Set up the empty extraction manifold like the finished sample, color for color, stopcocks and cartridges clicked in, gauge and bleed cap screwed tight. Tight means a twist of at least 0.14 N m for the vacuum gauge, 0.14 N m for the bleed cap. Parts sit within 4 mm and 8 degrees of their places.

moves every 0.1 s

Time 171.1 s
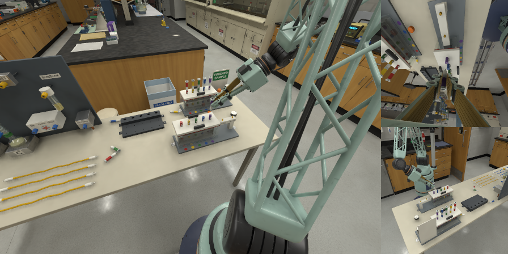C545 R531609403428569495507501400013e565456338

R502519498
R499510499500499498500
hold
hold
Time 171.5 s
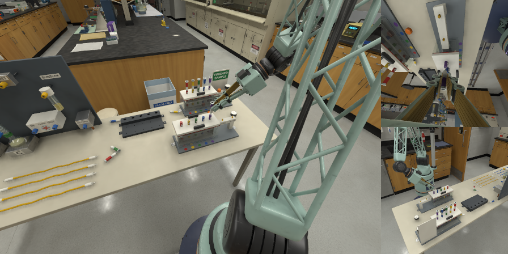C545 R531613402429570494508500400013e567458343

hold
hold
hold
R500502500
R500503500
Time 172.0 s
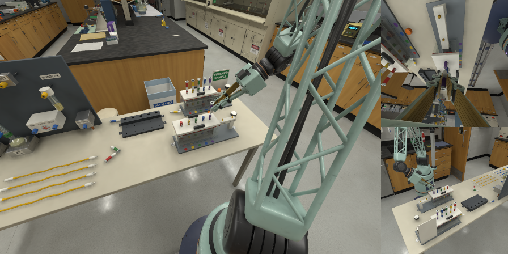C545 R531614402429570494508500400013e567458343

R500504500
R500504500
R500505500
R500506500
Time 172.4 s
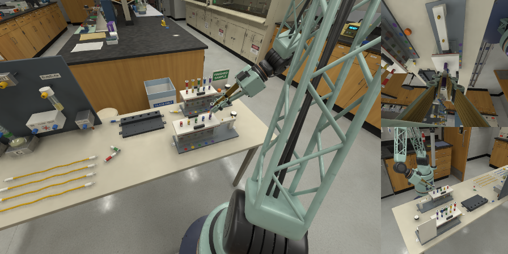C545 R531615402429570494508500400013e567459344

R500506500
R500507500500500499500
R500507500
R500508500
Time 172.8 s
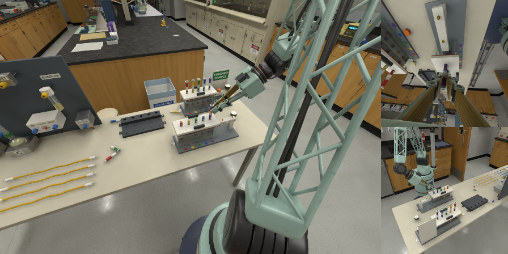C545 R531617403429570494508500400013e568460346

R500508500
R500507500
hold
hold
R500503500
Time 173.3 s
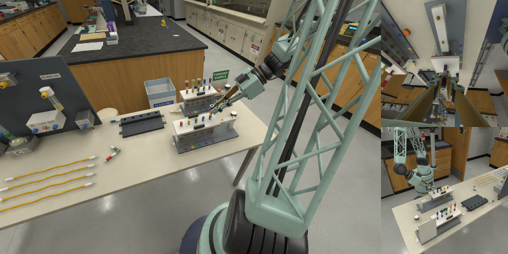C545 R531618402428570494508500400013e569461347

R500500500
R500499500
hold
hold
R501499500500500500510
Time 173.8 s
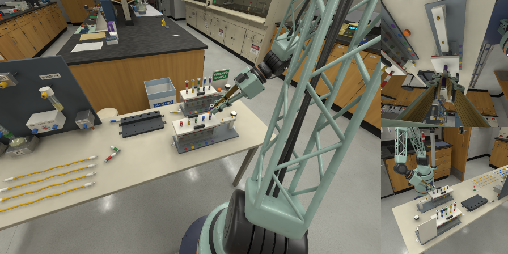C545 R531618402430571494508500400013e568460346

R501499500500500500509
hold
hold
hold
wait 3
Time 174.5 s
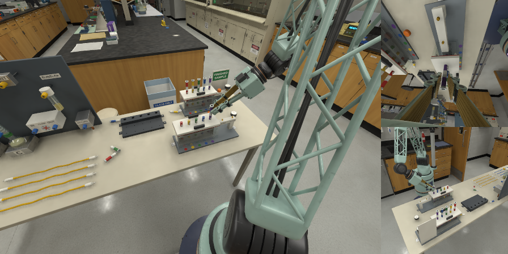C545 R531618402430571494508500400022e568460346

R506490501
R510477502501500500507
R502464502503501497500
R486458505503501495500
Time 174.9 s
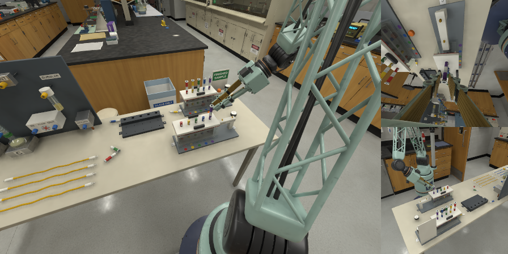C545 R534611403430571495508501400027e565455338

R467465507498502494500
R454479511492503494500
R448489512487507493500
R449494511484511492500
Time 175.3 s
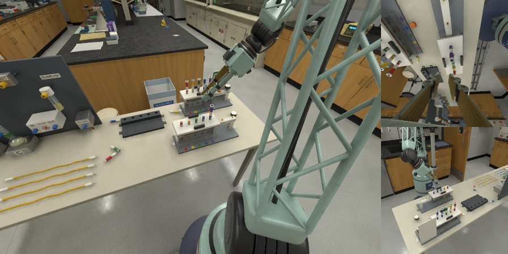C545 R519598407438578493504494400029e551450329

R450500510483514492500
R452503510483516492500
R454504509484518491500
R455506509485519490500
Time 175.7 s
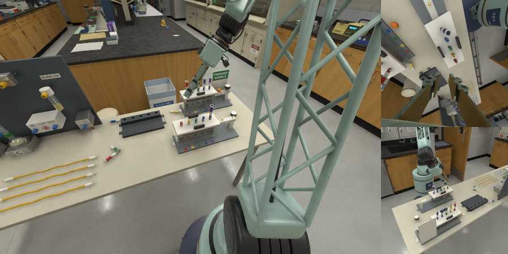C545 R495598411450585483476467409029e538451334

R454507509487520490500
R454508509488520490500
R455509508489521490500
R455510508490522489500
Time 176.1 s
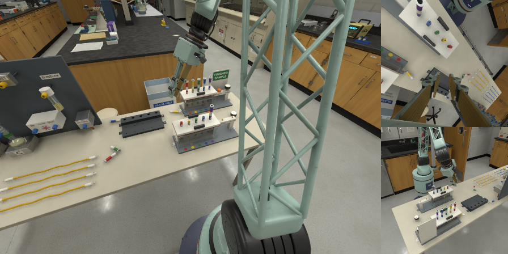C545 R477600415459589479448459425029e526454340

R455511507491522489500
R455511508492523489500
R456512508493524490500
R455513508494524490500
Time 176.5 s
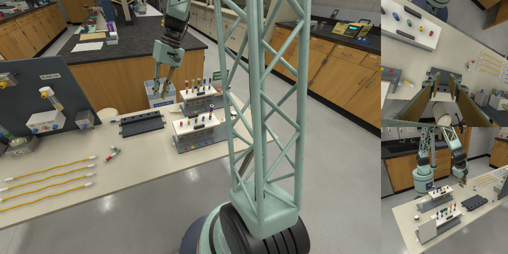C545 R455606418470593478416464459029e512459345

R456514507495525490500
R456514507496526490500
R457514507497526491500
R457515507498526491500
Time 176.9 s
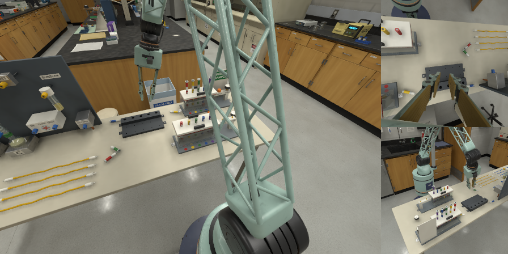C545 R438611421478596480403476492029e498465350

R457515506498527492500
R456516507499528492500
R458518507500528493500
R458518506501528493500
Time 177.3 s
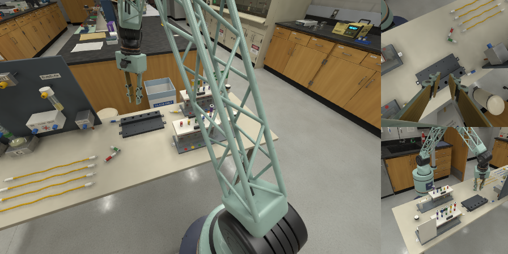C545 R417619424486598484408493537029e483473354

R459518507502529494500
R458519507502530495500
R459520506503530495500
R459522506503530496500
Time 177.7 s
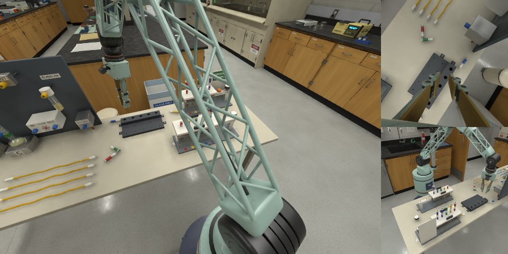C545 R399627427492599491433501574029e469482356

R456526507504529497500
R454530509504527498500
R453535508503522499500
R458539507503515500500
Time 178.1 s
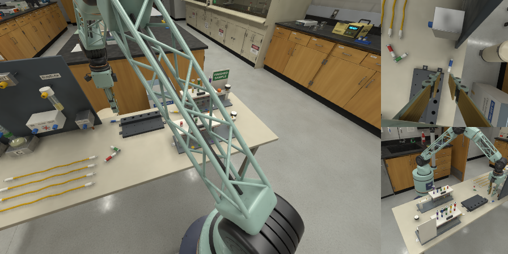C545 R379639430496600496467502594029e453495359

R470538505503508500500
R484533503502503501500
R495524503
R500518502
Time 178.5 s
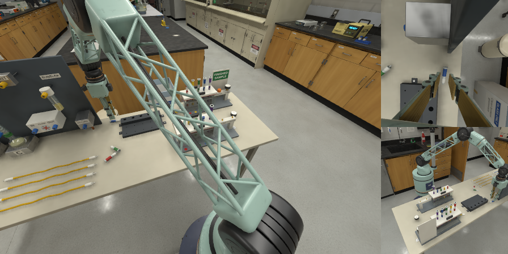C545 R370653432497600498474501597029e444507362

R501510500
hold
hold
hold
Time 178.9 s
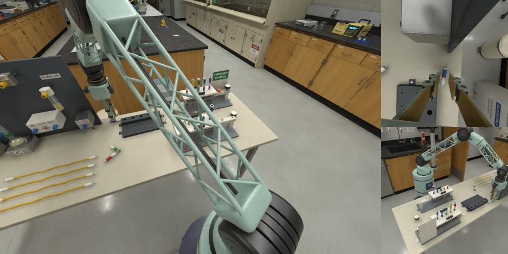C545 R370656432495600499474500597029e444507362

R500501500
hold
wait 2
R501504500
R501508499500501500500
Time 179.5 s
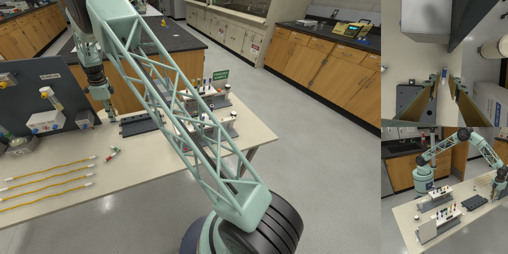C545 R370656432495600499474500597029e444507363

R501513499
R501514499
R501513500
R500509500
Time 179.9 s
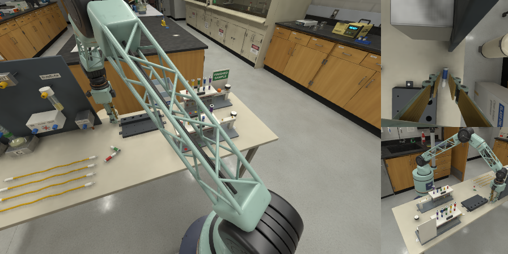C545 R371662431496600499475500597029e443510364

R500505500
hold
hold
R499500500500500500471
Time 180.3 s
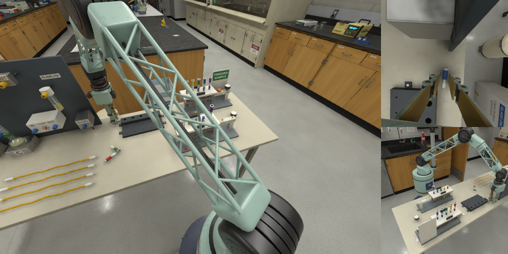C545 R371663431495600499475500597029e443510364

hold
hold
hold
hold
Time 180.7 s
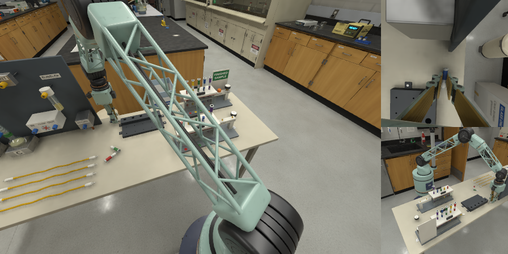C545 R371663431495600499475500597013e443510364

hold
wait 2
R501487500
R504473499
R516460496501497499500
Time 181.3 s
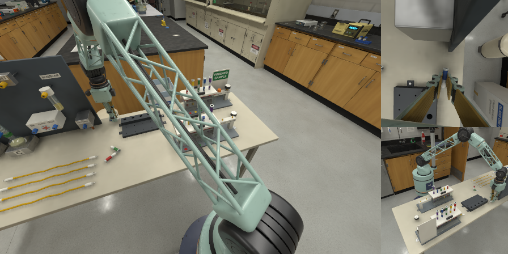C545 R371660431495600499475500597013e445507362

R528457493501492497500
R539456490501485494500
R544461489500479490500
R545468489499474486500
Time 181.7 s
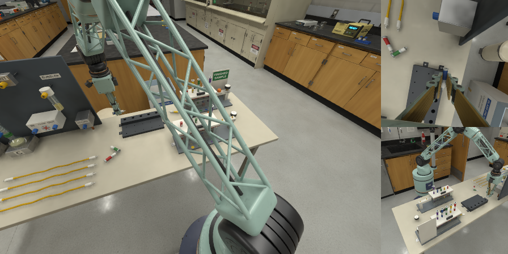C545 R387639427500600502455498589013e455490354

R543472489499471484500
R542475489498470483500
R542476489498470482500
R542478490496470482500
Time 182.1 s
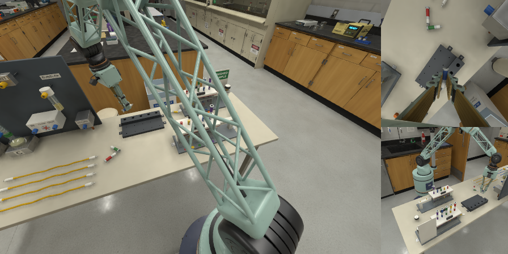C545 R406628423518598506421511561013e460481347

R542479489495471481500
R543481489494472480500
R543482489493473479500
R543482489492474479500
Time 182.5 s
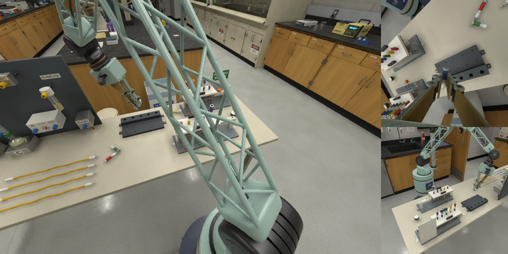C545 R424619418538592511409535521013e463476341

R542483489491475478500
R542484489490475478500
R542486489488476477500
R542486489487478476500
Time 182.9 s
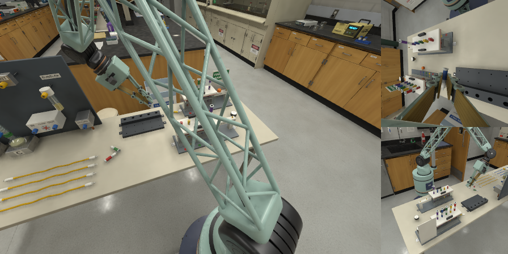C545 R443612413558580517423560480013e464472336

R541487490486479476500
R540488490486480476500
R540490490485481476500
R540490490484482475500
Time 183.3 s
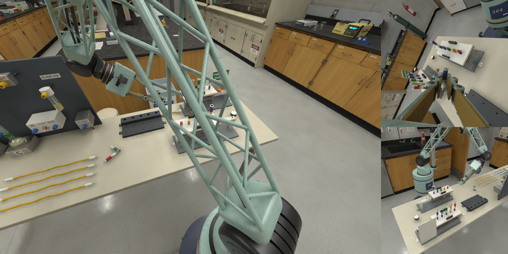C545 R461607409574563524456572446013e463472334

R540491490483484474500
R538493489482485474500
R537494490481486474500
R537495491481488474500
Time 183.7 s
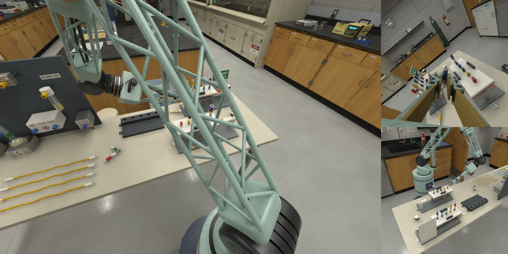C545 R478603405586541530498562422013e459474334

R538497491481490474500
R540498490480491474500
R543500489479493474500
R548506489479496475500
